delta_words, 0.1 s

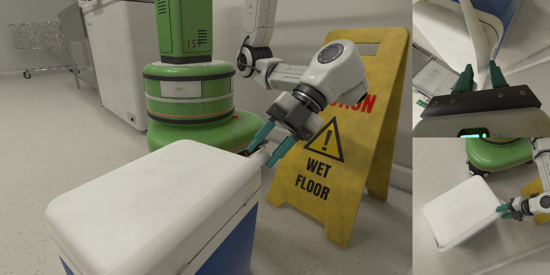R 109 217 414, -64 74 -20, 75 56 -35, 38. Camera 591, -1 40 92, 100 2 0

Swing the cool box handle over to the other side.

R left 48 up 27 away 19 tipnear 3 cw 6 tipright 9 close 1
